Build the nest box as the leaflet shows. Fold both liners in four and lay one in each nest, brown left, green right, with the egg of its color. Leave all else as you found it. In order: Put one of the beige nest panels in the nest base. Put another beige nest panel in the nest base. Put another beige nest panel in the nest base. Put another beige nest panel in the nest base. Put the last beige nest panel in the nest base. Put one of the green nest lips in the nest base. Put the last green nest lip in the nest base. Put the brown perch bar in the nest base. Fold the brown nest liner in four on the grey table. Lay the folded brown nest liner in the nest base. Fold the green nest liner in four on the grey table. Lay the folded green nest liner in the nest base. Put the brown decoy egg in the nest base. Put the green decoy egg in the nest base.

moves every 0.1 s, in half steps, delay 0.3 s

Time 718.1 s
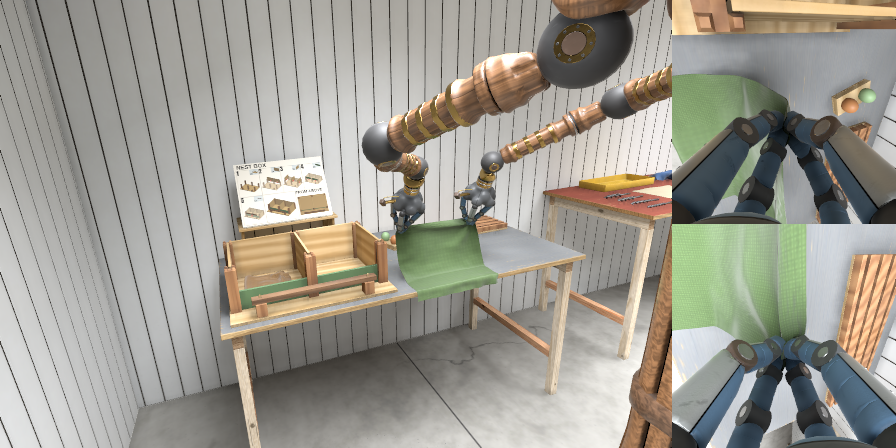C517 R633625630488590541549470582002t500490681i508502679m501511684r490497684e723510555 L558621608488591540414470541000t500511682i512500682m500494682r486503675e527525487

R505522487505500502500e496522495 L505520481503500501500
R506520482e500522494 L508518477
R508518477504500500500e502520495 L509516475503500501500
R510516476504500500500e504518494 L508514473
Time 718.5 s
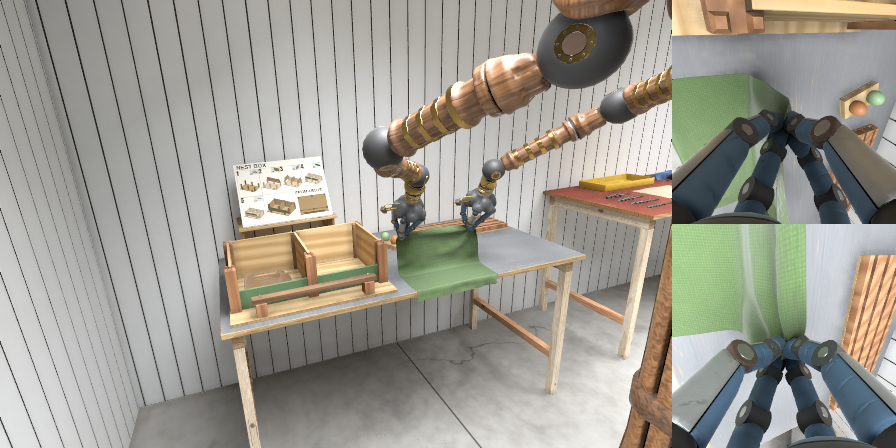C517 R633630629487589543549468581002t500490681i508502679m501511684r490497684e722514554 L558627606488590541414470540000t500511682i512500682m500494682r486503675e528527486

R509516475505500502500e507516495 L508514473503500501500
R507514475505500502500e506520493 L508514473
R509516475504500500500e506522493 L509518470503500501500
R509516475504502500500e505522491 L508516473
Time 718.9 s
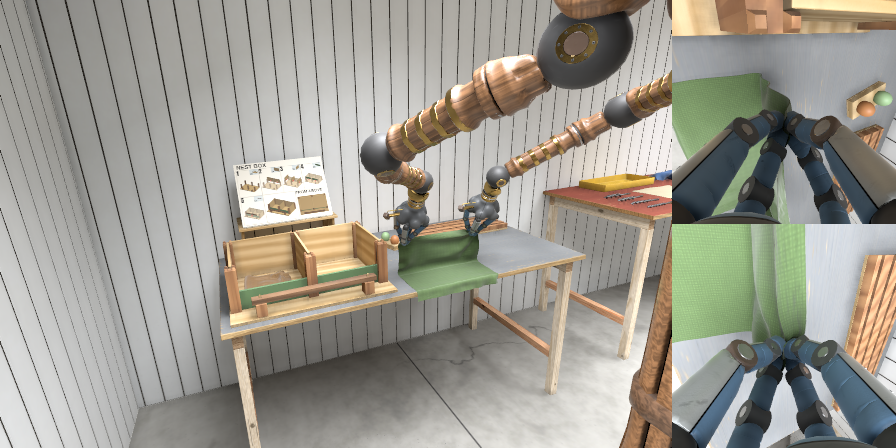C517 R635635624486588546549466580002t500490681i508502679m501511684r490497684e725517553 L560631601487590542414469540000t500511682i512500682m500494682r486503675e526530483

R509518475505500502500e508520492 L508518473503500501500
R509518475505500502500 L506516474
R509518475504500500500 L508518473503500501500
R508518473506500500500 L508518473
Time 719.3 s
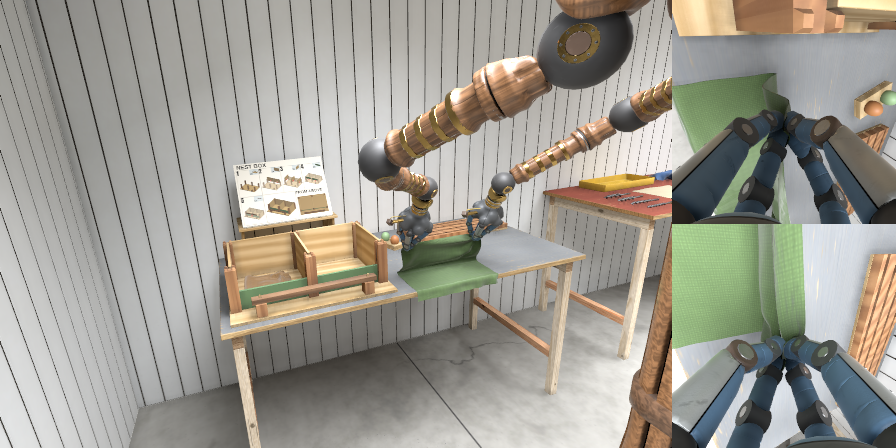C517 R636639619485586549550464579002t500489681i508501679m501511684r490497684e729522551 L562636594486589545414467539000t500511682i512500682m500494682r486503675e524534478

R509518475507500501500 L508520473503500501500
R508520473505500502500 L508518473
R510518476505500502500 L508520473503500501500
R509520475507500501500e503524488 L508520473504502500500
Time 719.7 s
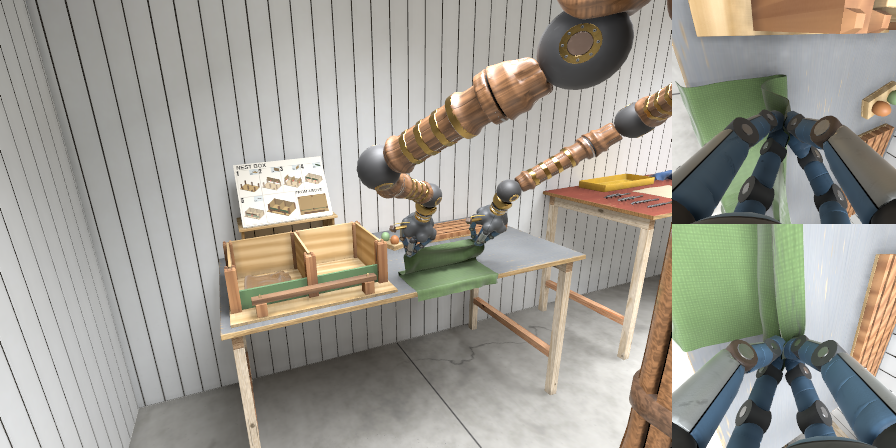C517 R638643614484584552550461577002t500489681i508501679m501511684r490497684e732525549 L563640590486588546414466538000t500511682i512500682m500494682r486503675e523537475

R509520475507500501500 L509520475
R508518477505500502500 L507520475503500501500
R508520477505500502500 L507520475503500503500
R508520477507500501500 L507520475
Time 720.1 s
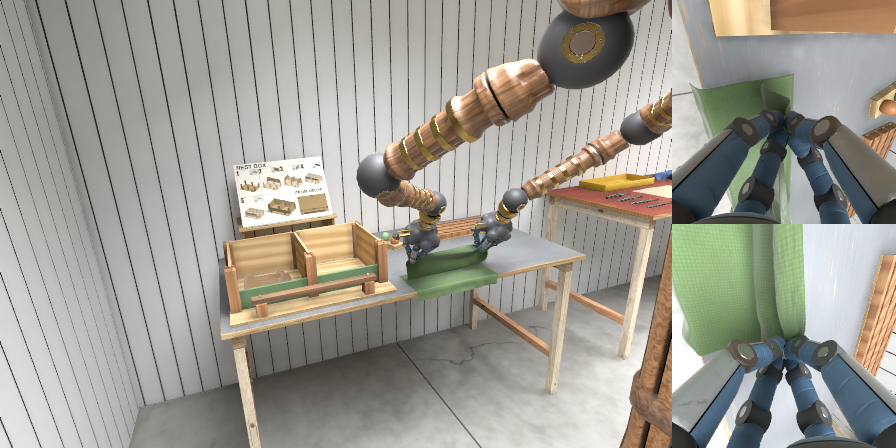C517 R639647609483581556551459576002t500489681i508501679m501511684r490497684e735531546 L565644584486587548414465538000t500511682i512500682m500494682r486503675e522541470

R507520475 L508520477503500501500
R509518479504500500500 L506520478504500500500
R507518480507500501500e508536477 L506518478
R505516481e510542472 L506518478503500501500
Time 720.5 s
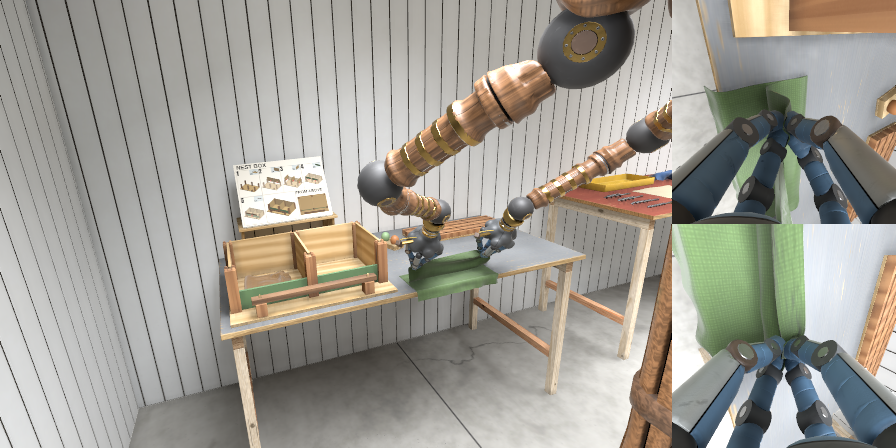C517 R641652604482579559551457574002t500489681i508501679m501511684r490496684e738537543 L566649579485586550415463537000t500511682i512500682m500494682r486503675e522545466

R506514482504500500500e509536475 L506516482
R504510490 L503510488503500501500
R503506492503500501500 L502506490
R502502495 L501504493
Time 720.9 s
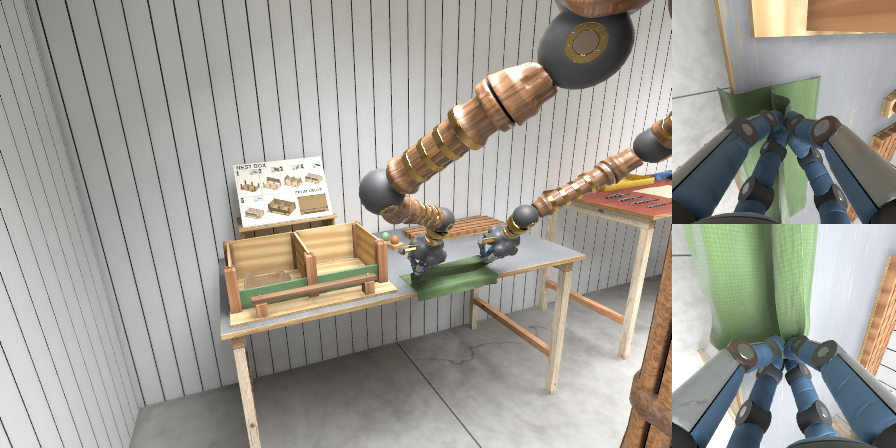C517 R642656600481577562551454573002t500489681i508501679m501511684r490496684e741546536 L568654575485584552415462536000t500511682i512500682m500494682r486503675e523550462

R502502495 L502502495
L500500496
hold
hold
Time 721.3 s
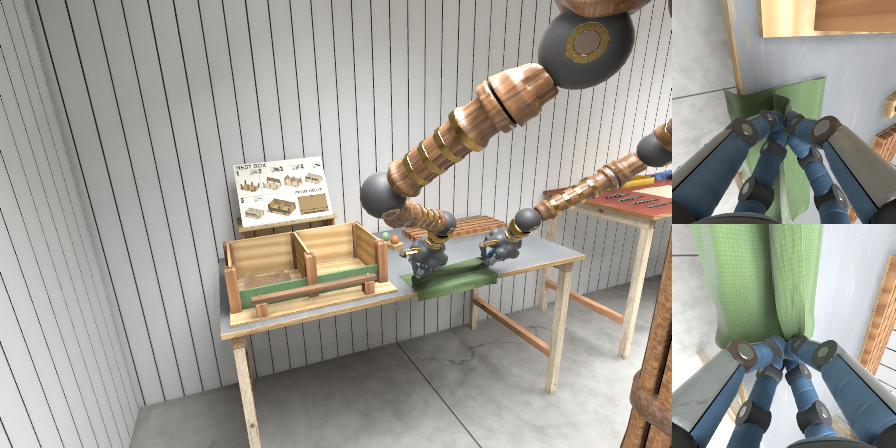C517 R642657599481576562552454572002t500489681i508501679m501511684r490496684e742547535 L568655574484584552415462536000t500511682i512500682m500494682r486503675e523551461

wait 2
R501498497501500502500 L501498497
R503500497502498504500 L502500495503500501500
R504502494504496505500 L503504492
R505504491506492508500 L502506490505500502500
R509508490505490513500e535530464 L502508488508500503500
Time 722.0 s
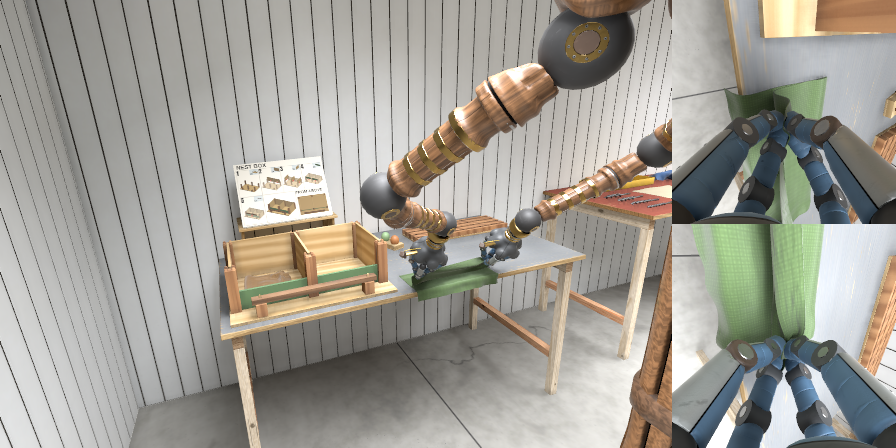C517 R642657599480576562552454572002t500489681i508501679m501511684r490496684e742547535 L568655574484584552415462536000t500511682i512500682m500494682r486503675e523552460

R511510489507486517500e544544445 L505512485508500503500
R510510487508484518500e543542443 L506514482510500502500
R510512487508484518500e536536448 L504514483510500502500
R509512485508484518500e532536447 L505514485510500502500
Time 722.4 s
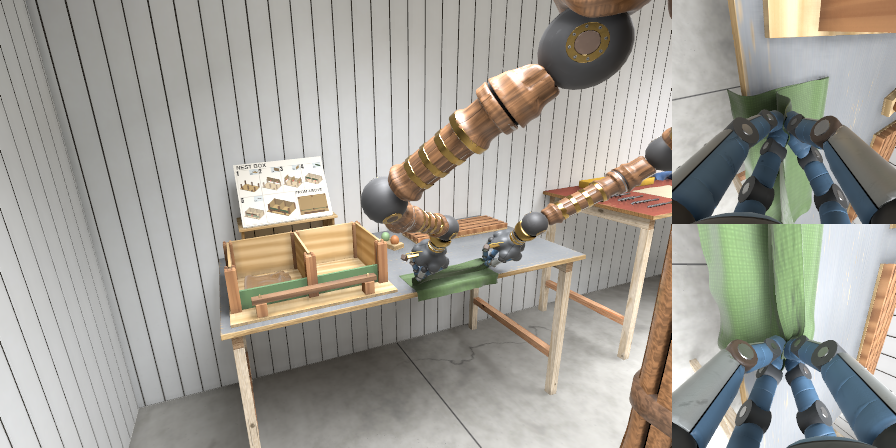C517 R643659598472572563551455574002t500489681i508501679m501511684r490496684e748551530 L568657572483582555415459535000t500511682i512500682m500494682r486503675e523554458

R509512485510484518500e528538443 L505514485508500503500
R507512486510482518500e524542438 L503514486508500503500
R508512488508482518500e517546432 L505514485508500503500
R510512487508482518500e507552425 L505512487508500503500
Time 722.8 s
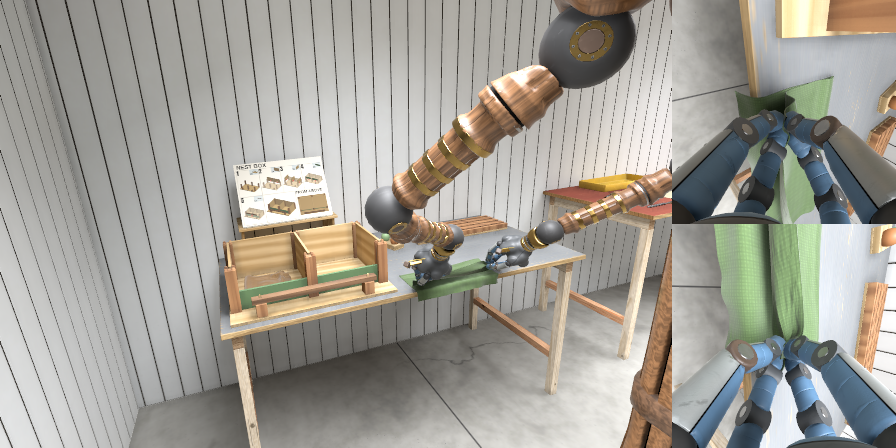C517 R644661595456564563548458577002t500489681i507502679m501511684r490496684e757559518 L570660569482578560416456532000t500511682i512499683m500494682r486503675e525559452

R510512487507482517500 L503512488508500503500
R508512488507482517500 L503514488507500501500
R507512491508484514500 L503510488505500502500
R505510491507486512500 L504508490505500502500
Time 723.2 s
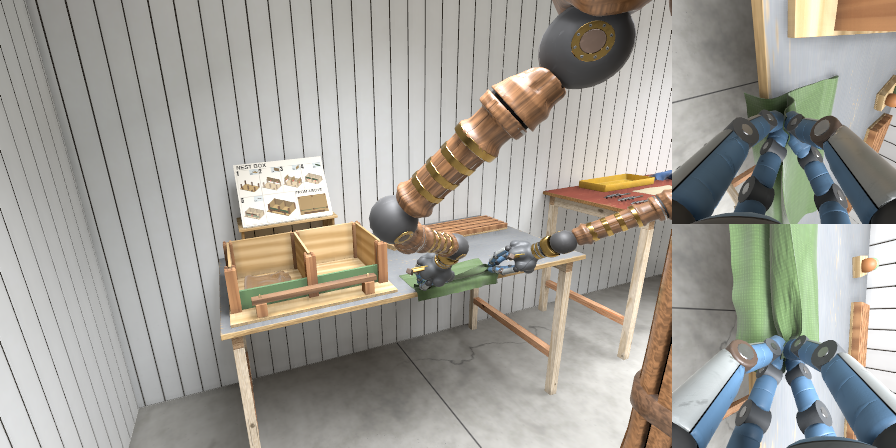C517 R645664593440554559543459580002t500489681i508501679m501511684r490496684e762568504 L570663567480574565417452529000t500511682i512499683m500494682r486503675e527563448

R503506492504490509500 L503506492
R504504494503492507500 L502504495503500501500
L500502496
hold
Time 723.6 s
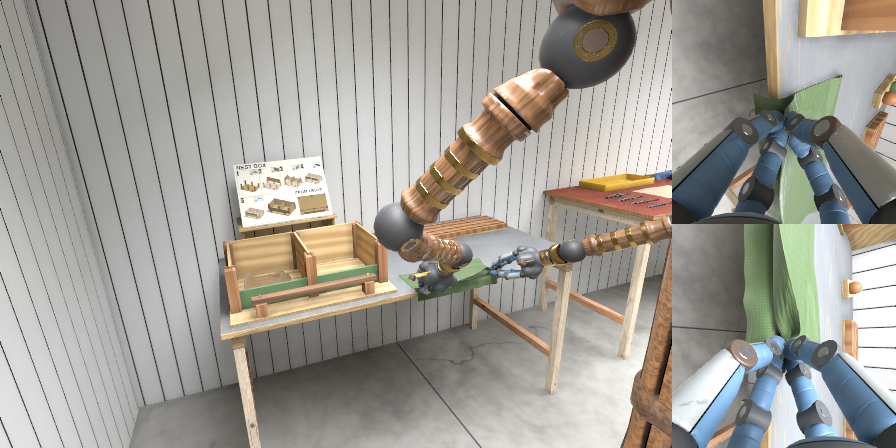C517 R647666590428544554537459583002t500489681i507502679m501511684r490496684e758579488 L571666564479571568418450527000t500511682i512499683m500494682r486503675e529566444

hold
hold
hold
hold
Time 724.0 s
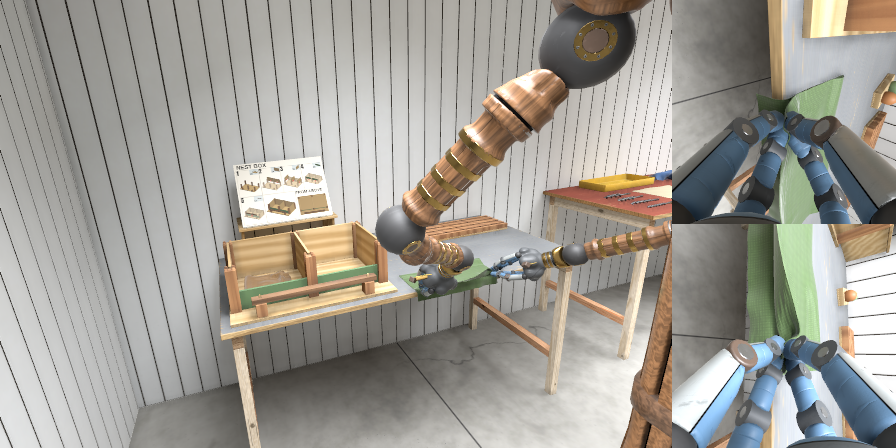C517 R647667590425541551535459584002t500489681i507502679m501511684r490496684e755582485 L571666564479570568418449526000t500511682i512499683m500494682r486503675e530567443

R498498496
hold
hold
R499498498
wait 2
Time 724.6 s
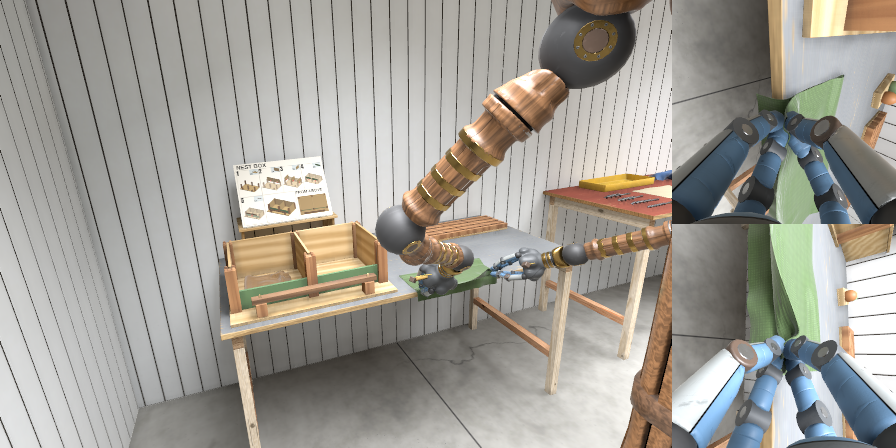C517 R647667590425541551535459584002t500489681i507502679m501511684r490496684e755582485 L571666564479570568418449526000t500511682i512499683m500494682r486503675e530567443

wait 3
Rt500537473m499446459r554504459
Rt500529479i465498472m499453467r547504466
Rt500507492i489498489m499480486r520503485
Rt500490498i512499499m499508494r491503495
Rt500486500i517499501m499514497r485504497
Rt500486499i519499503m499521498r479504498
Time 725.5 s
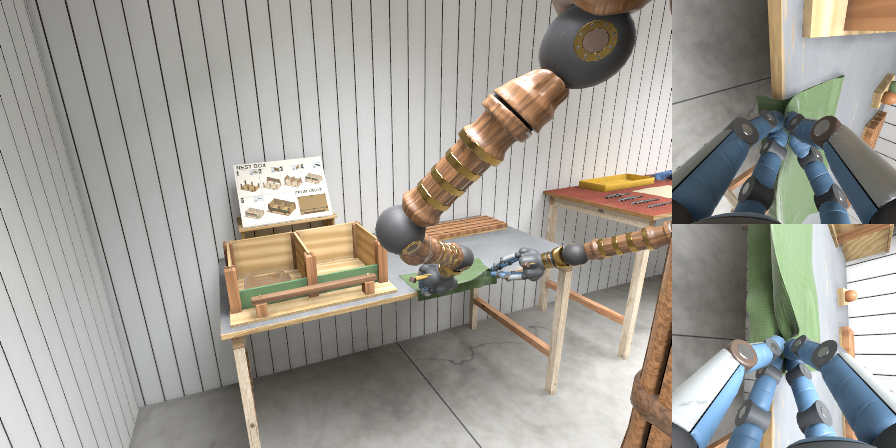C517 R647667590425541551535459584002t500489681i508501679m501511684r489496684e755582485 L571666564479570568418449526000t500511682i512499683m500494682r486503675e530567443

Rt500493499i512499502m500512498r487502498
Rt500499499i503500501m500503499r491501500
Rr494501501
Rt500507497i490500495m500489496r507501498
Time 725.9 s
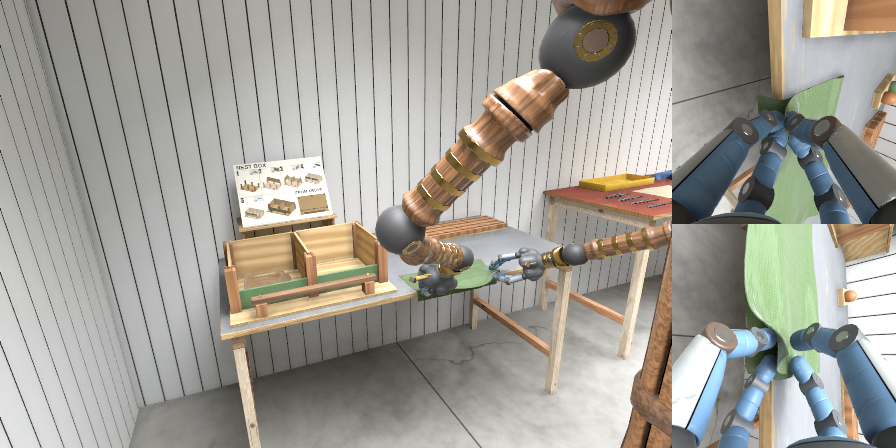C517 R646667589425541551535459584032t500474679i525500679m500526680r478499678e755582484 L571666564479570568418449526000t500511682i512499683m500494682r486503675e530567443

Rt500515492i479500488m500478488r519501491
Rt500518490i474500484m500474484r526501486
Rt500511494i484500491m500484491r517500491
Rt500504499i493499497m499493497r508501497
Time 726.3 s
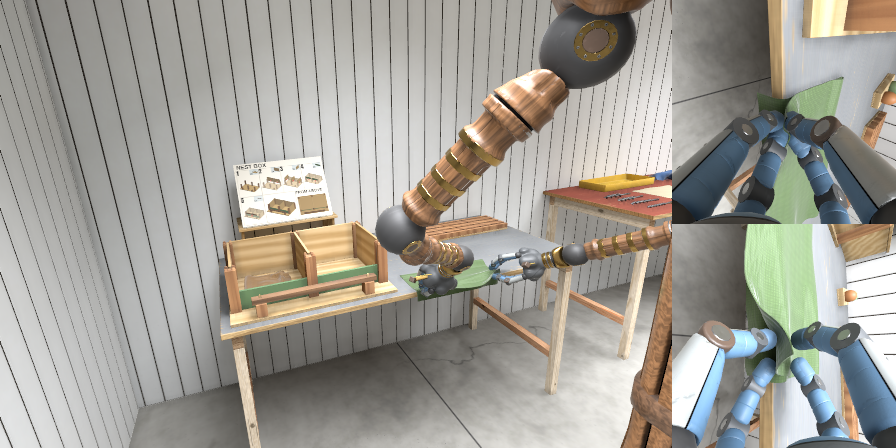C517 R647667590425541552535459584023t500478677i521500676m500521677r478500676e755582484 L571666564479570568418449526000t500511682i512499683m500494682r486503675e530567443

Rt500502500i496499499m498497499r504502499
Rt500501500i497499499m498498499r502502499
R501496497t500495501i504499502m498505502r495502502
R505494496t500489504i512500505m499513505r488502505
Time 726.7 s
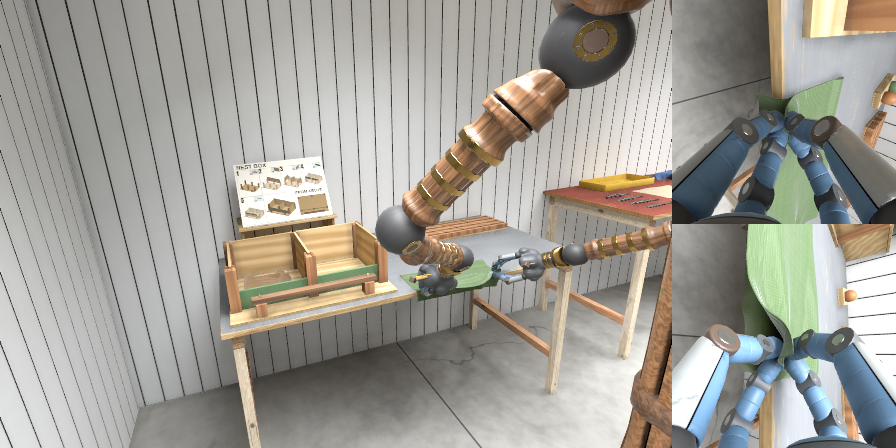C517 R647667590425541552535459584006t500486674i512501672m502512672r488498672e755582484 L571666564479570568418449526000t500511682i512499683m500494682r486503675e530567443

R511492491t500488504i515500506m499514506r486501506
R514490487
R519486488m500505502
R523484484504498498500t500495501i507500501m500507501r494500501
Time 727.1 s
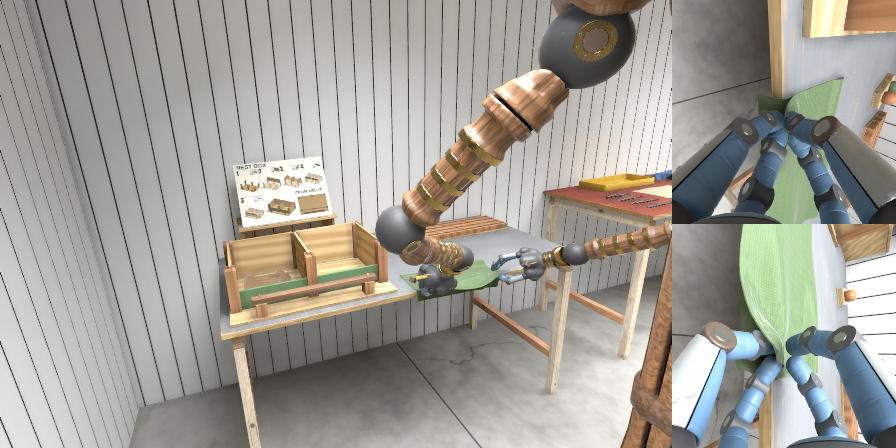C517 R648666589425541551535459584027t500476678i522500677m500522677r477500677e757581484 L571667564479570568418449526000t500511682i512499683m500494682r486503675e530567443

R527486482507498495500t500490500i511500500m500511500r489500500
R528484479512500493500t500489500i511500500m500512500r489500500
R532482478515500489500i508500500r492500500
R532484478517500489500
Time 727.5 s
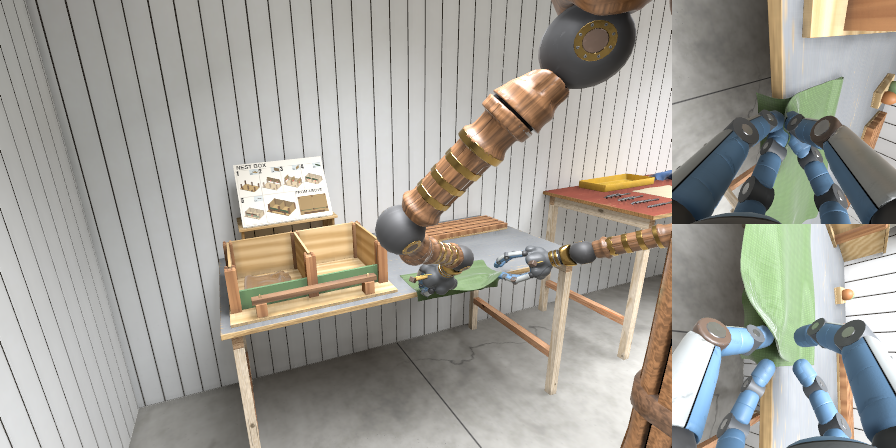C517 R652664586425541552534457584040t500470679i530500679m500530679r470500679e761580482 L571666564479570568418449526000t500511682i512499683m500494682r486503675e530567443

R529488481516500491500
R520490485512498493500
R510494493
R505498496502500499500
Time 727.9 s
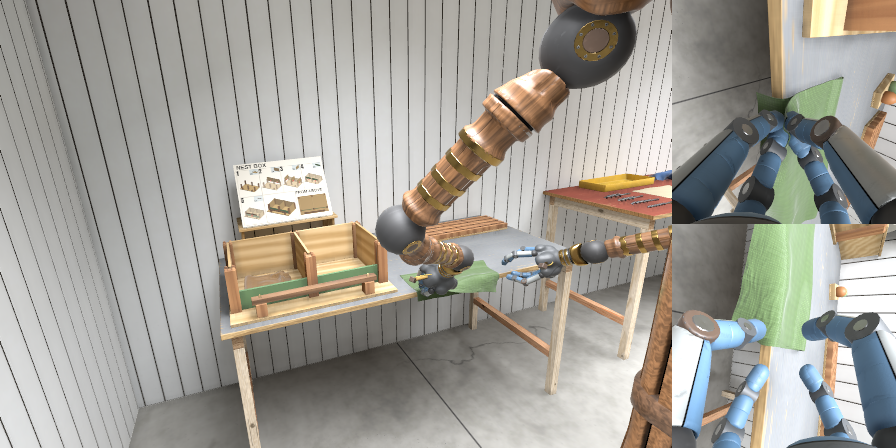C517 R659660582429541557531445578059t500461679i539500679m500540679r461500679e768579475 L571666564479570569418449526000t500511682i512499683m500494682r486503675e530567443

R501498497
hold
hold
R499498498
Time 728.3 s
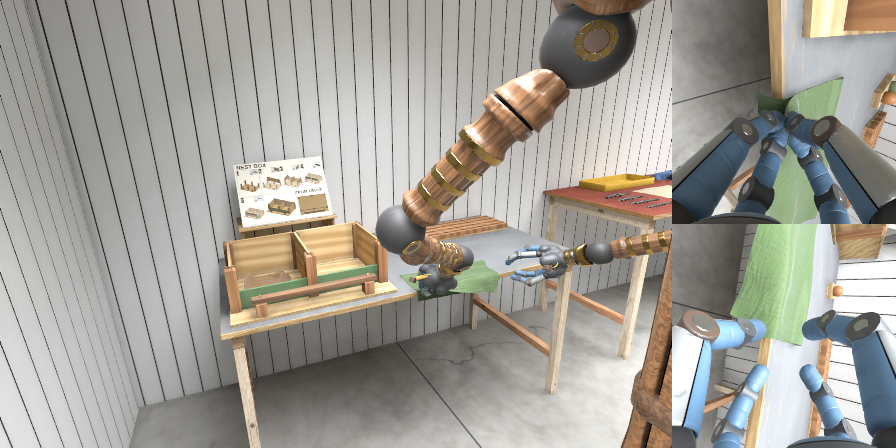C517 R661660581429540558529442576060t500460679i540500679m500540679r461500679e769579470 L571667564479570568418449526000t500511682i512499683m500494682r486503675e530567443

hold
hold
hold
hold
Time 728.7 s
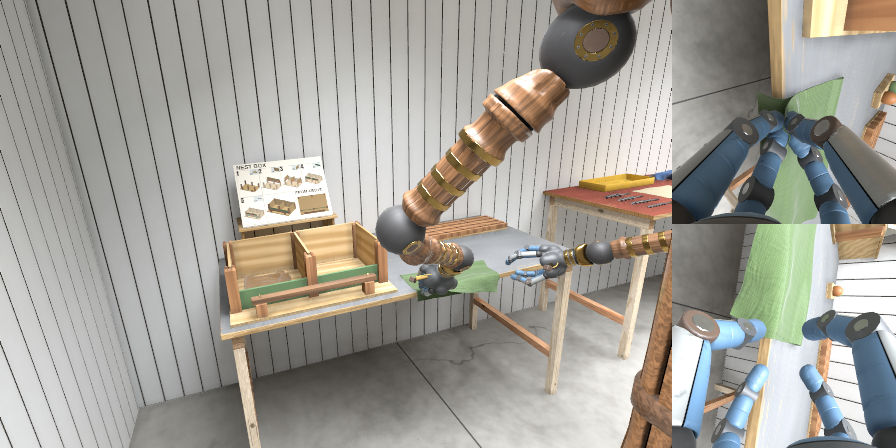C517 R661659581429540558529442576060t500460679i540500679m500540679r461500679e769579470 L571666564479570568418449526000t500511682i512499683m500494682r486503675e530567443

hold
hold
hold
hold
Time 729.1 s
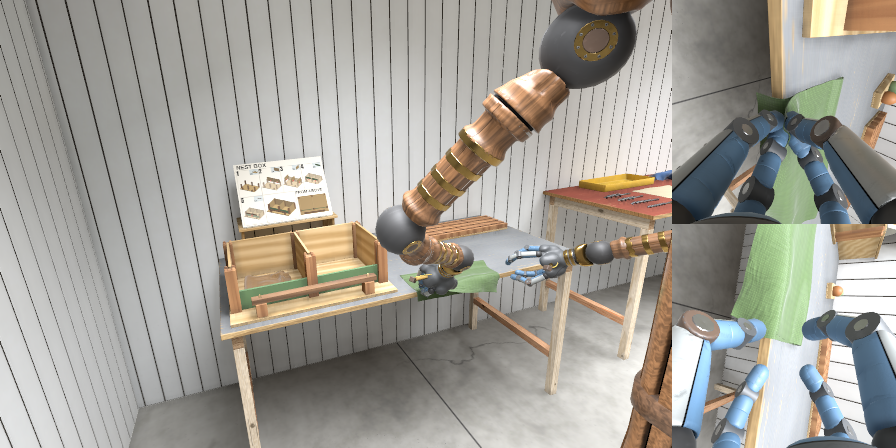C517 R661659581429540558529442576060t500460679i540500679m500540679r461500679e769579470 L571666564479570568418449526000t500511682i512499683m500494682r486503675e530567443

hold
hold
R499498498501500497500t500498500i502500500m500502500r497500500
R501498497503500497500t500492500i508500500m500508500r492500500
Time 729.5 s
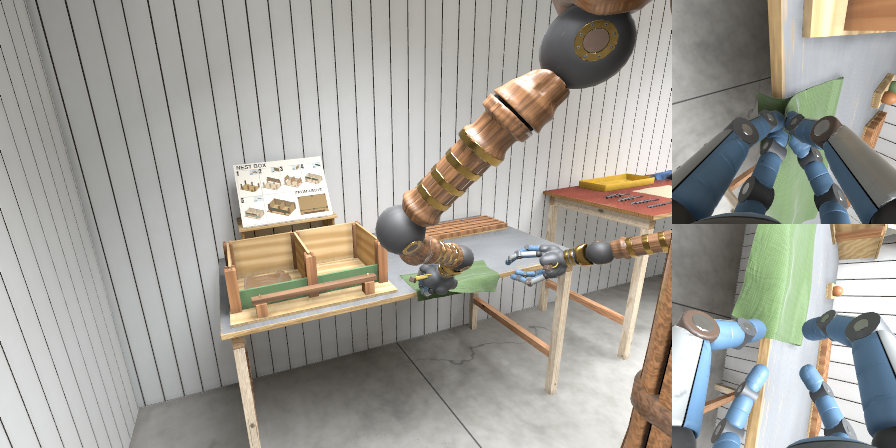C517 R661659581429540558529442576060t500460679i540500679m500540679r461500679e769579470 L571666564479570568418449526000t500511682i512499683m500494682r486503675e530567443

R500498496507498495500t500487500i513500500m500513500r487500500
R498498496509498492500t500488500i513500500m500512500r487500500
R498500494513496486500m500508500
R499500492518494481500
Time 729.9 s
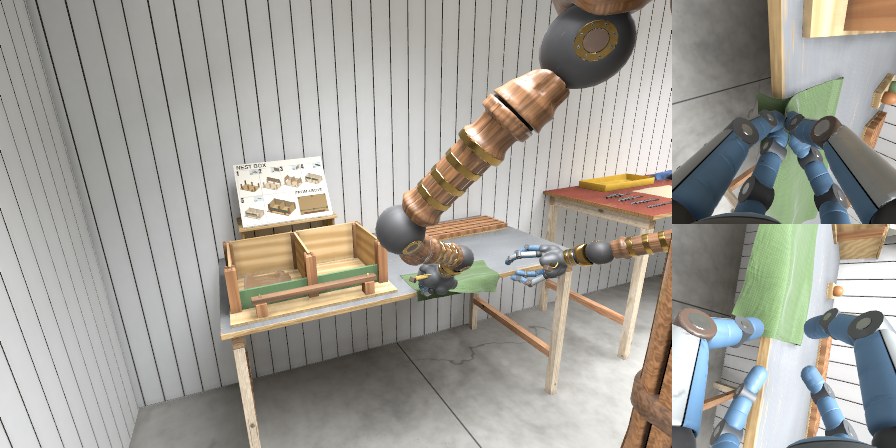C517 R661659581430541559528440575069t500455679i544500679m500544679r456500679e769579471 L571666564479570568418449526000t500511682i512499683m500494682r486503675e530567443

R499500492521494478500
R498502490524494475500
R498502490524492475500
R498502490524492475500e502498506
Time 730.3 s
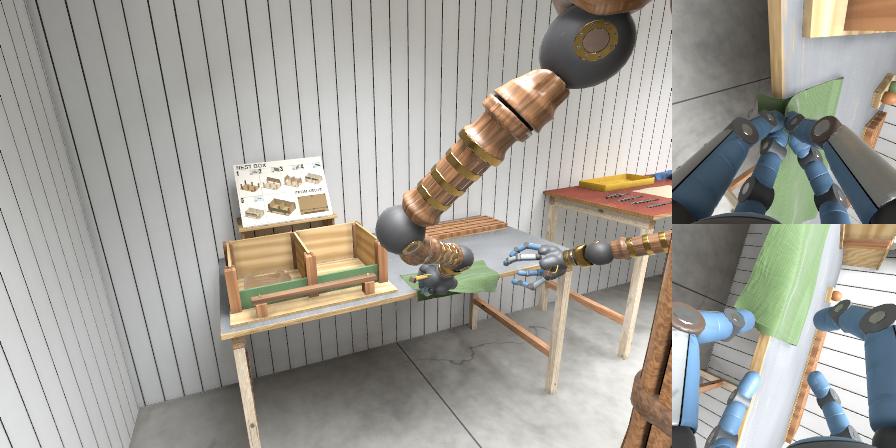C517 R661660580433542561518429568089t500446679i555500679m500554679r445500679e770579470 L571666564479570568418449526000t500511682i512499683m500494682r486503675e530567443

R499500492526492474500e501498508
R498500490526492474500e503496512
R498502490526492474500e502494514
R498502490527492476500e500496515
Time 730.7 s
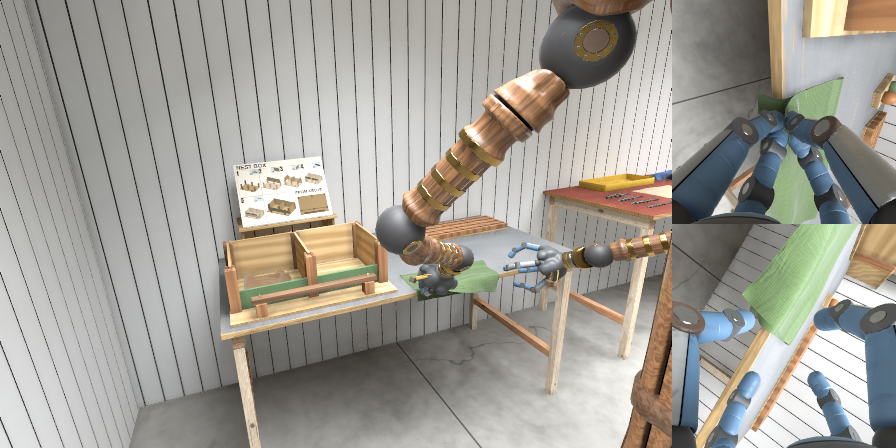C517 R661660578437543565499416554089t500446679i555500679m500555679r445500679e770578470 L571666564479570568418449526000t500511682i512499683m500494682r486503675e530567443

R498502490526494474500e500496515
R499502492524494475500t500497500i502500500m500503500r498500500e498496516
R496502491524492475500t500491500i508500500m500508500r492500500
R497504493523492473500t500490500i509500500m500510500r491500500
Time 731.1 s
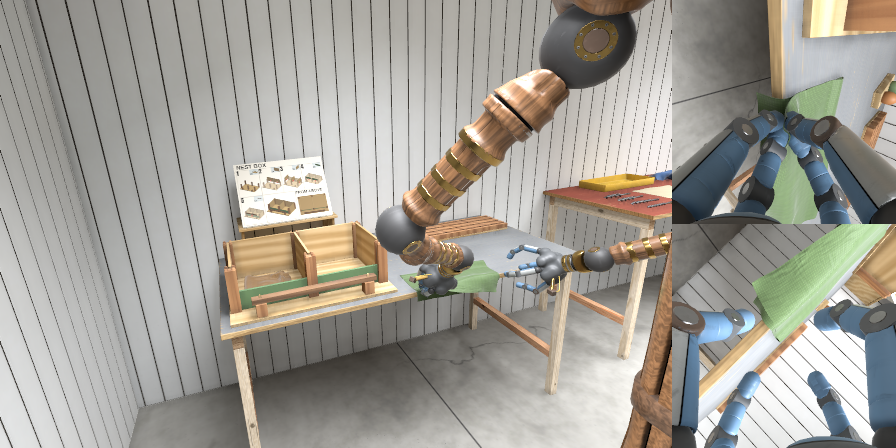C517 R660661577441541570478409535089t500446679i555500679m500555679r445500679e771577472 L571666564479570568418449526000t500511682i512499683m500494682r486503675e530567443

R494506492522492471500m500507500
R492506491522492471500i504500500
R490506491521492472500
R491508493520494470500
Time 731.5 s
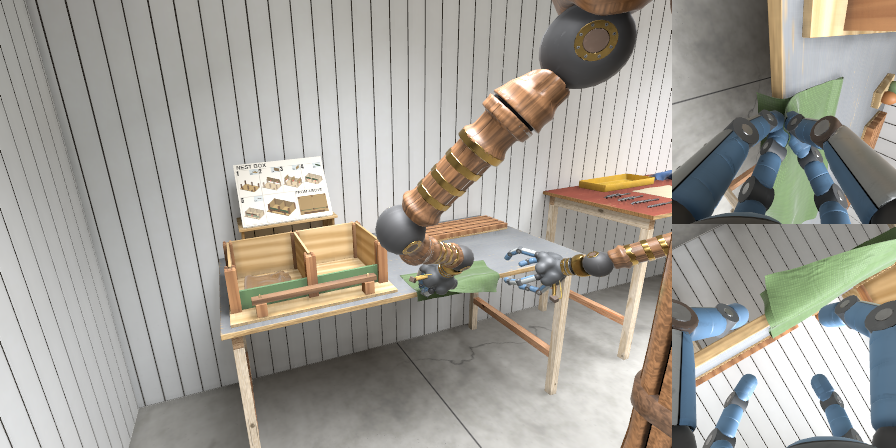C517 R660662576445539574458411516106t500437679i562500679m500562679r438500679e771576476 L571666564479570568418449526000t500511682i512499683m500494682r486503675e530567443

R490508491520494470500
R488506492519492473500
R493504494512496482500
hold
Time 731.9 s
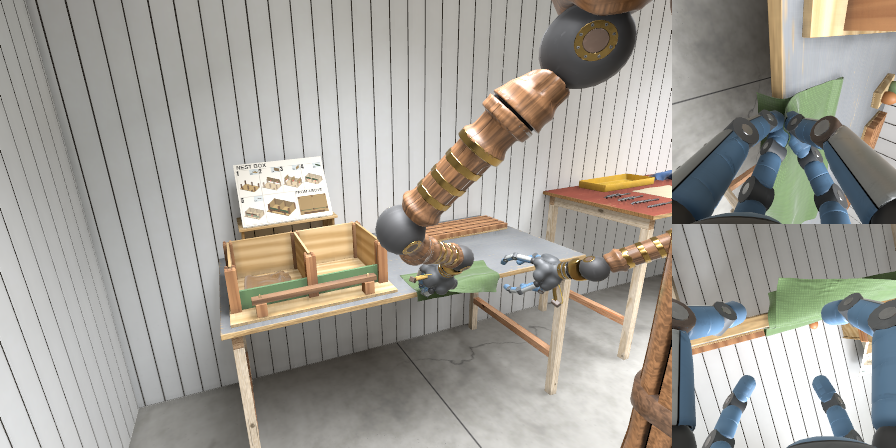C517 R657664574450539578436423497109t500435679i564500679m500564679r436500679e768576481 L571666564479570568418449526000t500511682i512499683m500494682r486503675e530567443

hold
hold
R497502497508496488500
R491506495518492475500
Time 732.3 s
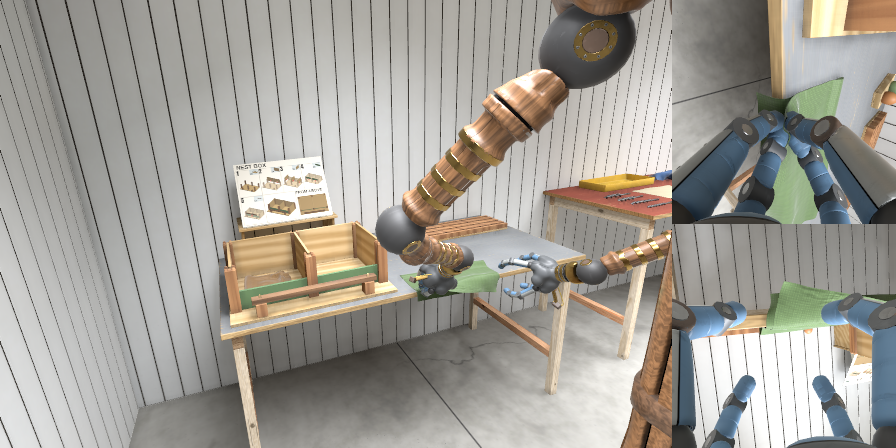C517 R657665574452539579430429492109t500435679i564500679m500564679r436500679e767576482 L571666564479570568418449526000t500511682i512499683m500494682r486503675e530567443

R488508492520492470500
R488508492520494470500
R490508491520492470500
R491508493520492470500
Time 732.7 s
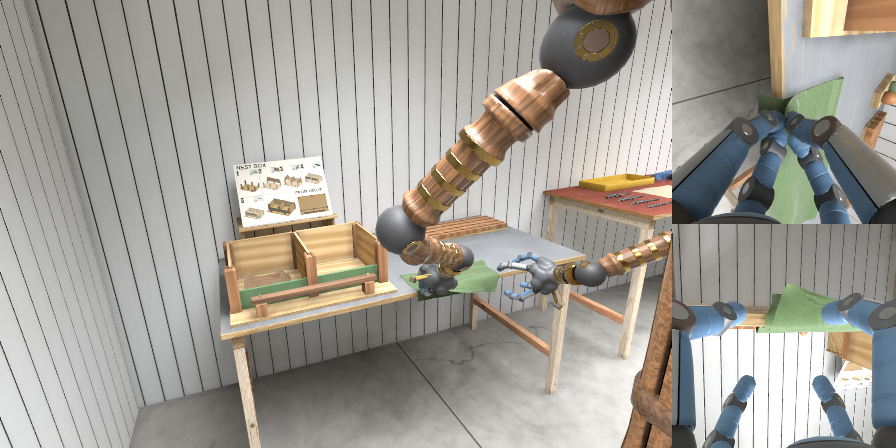C517 R656666573454538580422439484109t500435679i564500679m500564679r436500679e766576484 L571666564479570568418449526000t500511682i512499683m500494682r486503675e530567443

R491508493520492470500
R488508492519492468500t500498500i503500500m500503500r497500500
R488510492517494469500t500492500i508500500m500509500r491500500
R488510492517494469500m500508500
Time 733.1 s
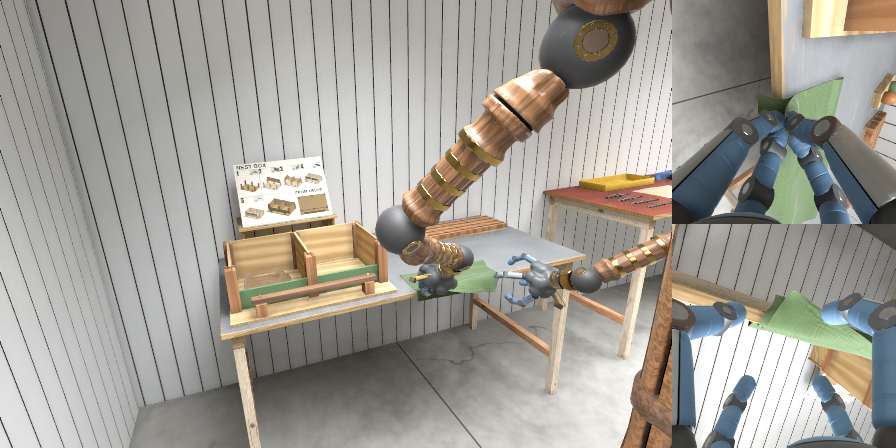C517 R653668572457536583412462471109t500435679i564500679m500564679r436500679e761578486 L571666564479570568418449526000t500511682i512499683m500494682r486503675e530567443

R489510494516492467500
R489510494515492468500
R489510494515494468500
R488512492514494466500
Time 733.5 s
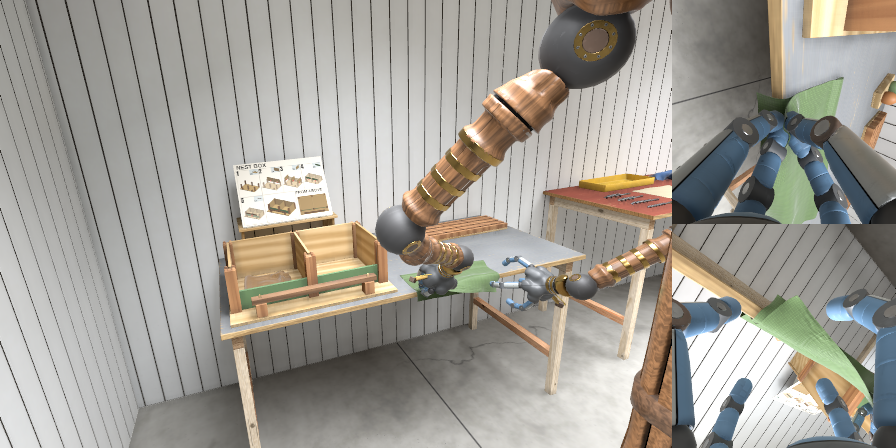C517 R651670571461534586408489463124t500428679i571500679m500571679r428500679e756580488 L571666564479570568418449526000t500511682i512499683m500494682r486503675e530567443

R489512494514494466500
R489510494514492466500
R488512492514492466500e473512498
R486510493513494469500
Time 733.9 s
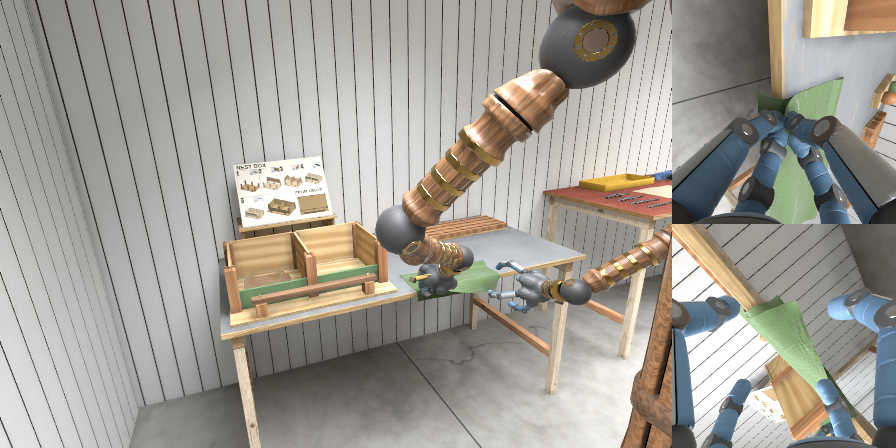C517 R648673570465534587411517458125t500427679i572500679m500572679r427500679e751581490 L571666564479570568418449526000t500511682i512499683m500494682r486503675e530567443

R487510495513494469500
R489510494515494468500
R490510491514494470500
R491508495511494474500
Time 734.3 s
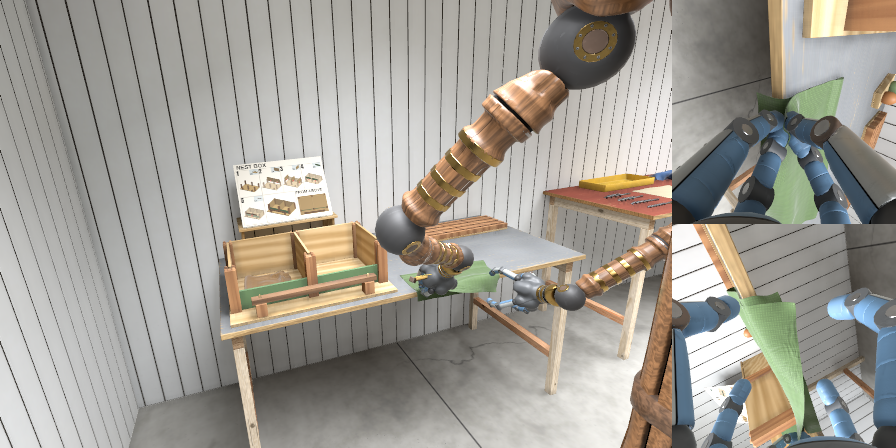C517 R646676569469533589421543456125t500427679i572500679m500572679r427500679e745583490 L571666564479570568418449526000t500511682i512499683m500494682r486503675e529568443

R495506498507496482500
R494504496505496487500
R498502496503498492500
R501500497503500497500
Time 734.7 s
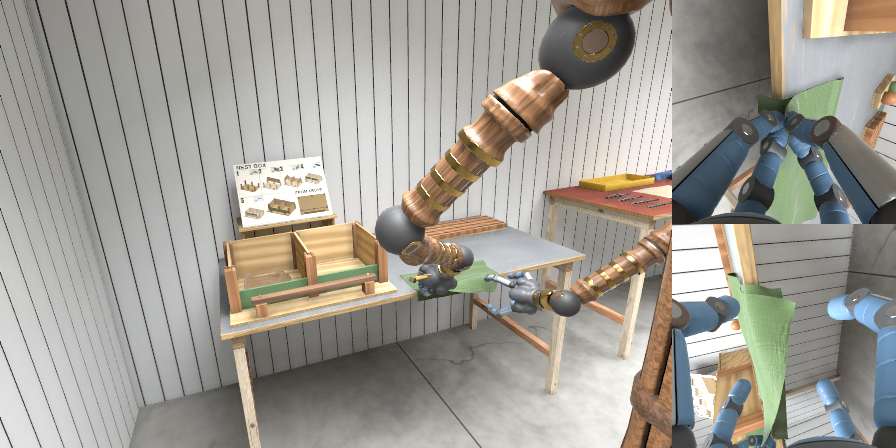C517 R643678568471531591435563458125t500427679i572500679m500572679r427500679e739585490 L571666564479570568418449526000t500511682i512499683m500494682r486503675e529567443

hold
R499498498
hold
hold
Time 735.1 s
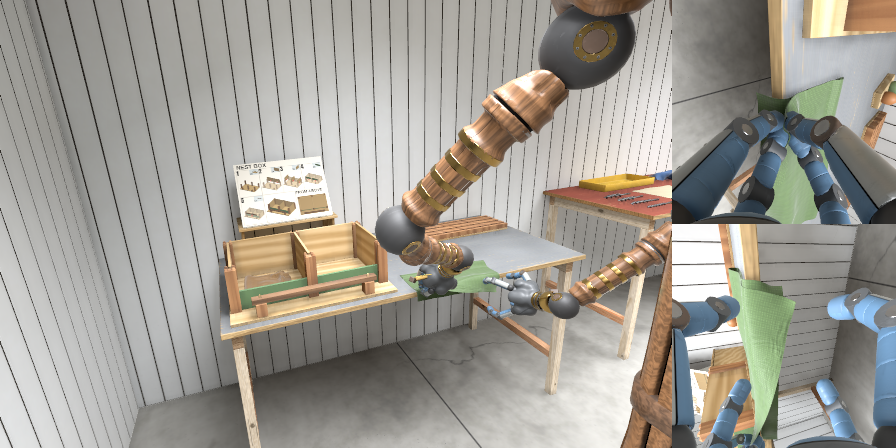C517 R643679568472530591439567459125t500427679i572500679m500572679r427500679e737586490 L571666564479570568418449526000t500511682i512499683m500494682r486503675e529567443

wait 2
R502498499
hold
R502500499
hold
R502498499
hold
R502496499t500506500i494500500m500494500r505500500
